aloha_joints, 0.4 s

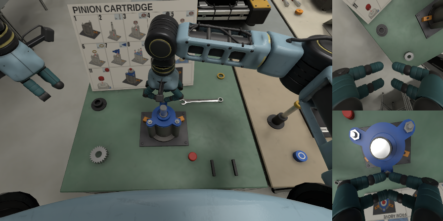R joints 82 19 -86 100 83 -93 -3, 418 -2 106, 0 0 -100, 12 99 0, 3, tips 19 -10 109, 19 9 109, -19 5 107, -19 -5 107. L joints 88 76 -70 126 -80 105 -76, 372 286 216, 0 0 -100, -60 -80 0, 14, tips 19 15 109, 19 -15 109, -19 -14 109, -19 14 109. Torso joints 661. Base. Camera 120 -1 544, 49 -1 -87, -3 -100 0
[1.530, 1.326, -1.221, 2.193, -1.394, 1.826, -1.330, 0.12, 0.019, 0.015, 0.109, 0.019, -0.015, 0.109, -0.019, -0.014, 0.109, -0.019, 0.014, 0.109, 1.435, 0.329, -1.495, 1.741, 1.446, -1.621, -0.044, 0.03, 0.019, -0.010, 0.109, 0.019, 0.009, 0.109, -0.019, 0.005, 0.107, -0.019, -0.005, 0.107, 0.661, 0.000, 0.000, 0.000]

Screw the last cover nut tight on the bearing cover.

[1.532, 1.327, -1.220, 2.192, -1.392, 1.829, -1.331, 0.12, 0.019, 0.015, 0.109, 0.019, -0.015, 0.109, -0.019, -0.014, 0.108, -0.019, 0.014, 0.108, 1.399, 0.381, -1.460, 1.813, 1.424, -1.654, 0.873, 0.00, 0.019, 0.002, 0.099, 0.019, -0.009, 0.092, -0.019, -0.008, 0.094, -0.019, 0.009, 0.094, 0.660, 0.000, 0.000, 0.000]
